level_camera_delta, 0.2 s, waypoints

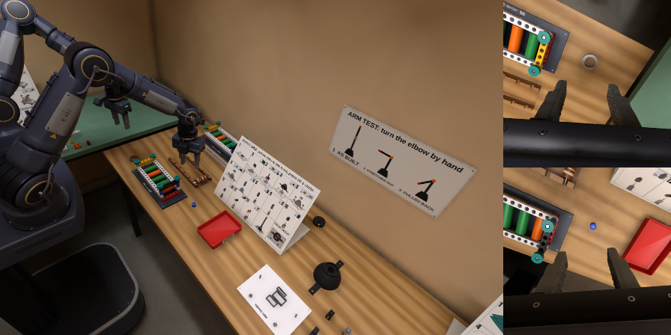R -174 702 812, 0 100 0, 95 0 -32, 50. L -514 702 1044, 0 100 0, -88 0 48, 50. Base. Camera 930, 6 65 75, 100 -10 0

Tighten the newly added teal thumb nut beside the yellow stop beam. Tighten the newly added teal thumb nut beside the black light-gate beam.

done
